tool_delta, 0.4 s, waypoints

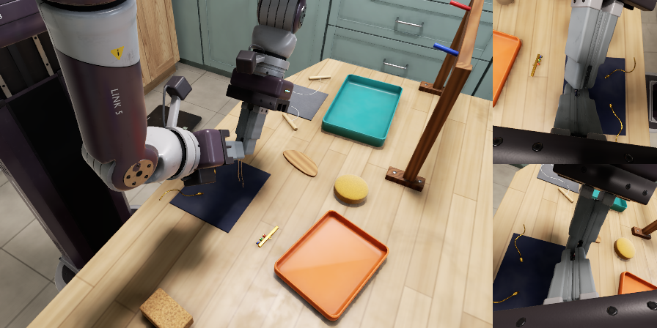R -20 409 422, 53 57 62, 83 -49 -26, 4. L -2 418 445, -26 81 -52, -81 11 57, 4. Camera 531, 0 72 69, 100 0 0

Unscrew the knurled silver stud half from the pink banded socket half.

R500501500500500400497 L500500500500500500496
